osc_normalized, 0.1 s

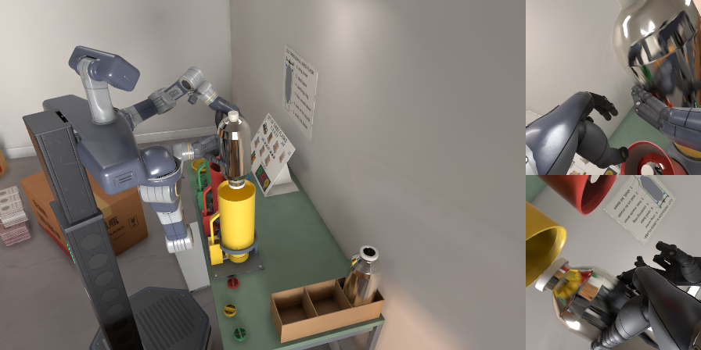R 376 -157 1116, 43 -90 -1, 90 43 0, 96, tips 16 -12 123, 21 100 126, 4 100 125, -12 100 122, -28 98 106. L 450 -51 1137, 7 -12 -99, -64 75 -14, 55, tips 15 -12 124, 24 -82 125, 6 -82 125, -10 -41 66, -21 -39 60. Base. Camera -240 -1033 1779, 54 62 -57, 76 -64 2

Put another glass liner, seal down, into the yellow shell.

[-0.002, 0.003, -0.085, 0.013, 0.009, 0.000, -0.73, 0.000, 0.000, 0.000, 0.000, 0.000, 0.000, 0.000, 0.000, 0.000, 0.000, 0.000, 0.000, 0.000, 0.000, 0.000, 0.000, 0.000, 0.000, 0.000, 0.000, 0.000, -0.16, 0.000, 0.000, 0.000, 0.000, 0.000, 0.000, 0.000, 0.000, 0.000, 0.000, 0.000, 0.000, 0.000, 0.000, 0.000, 0.000, 0.000, 0.000]
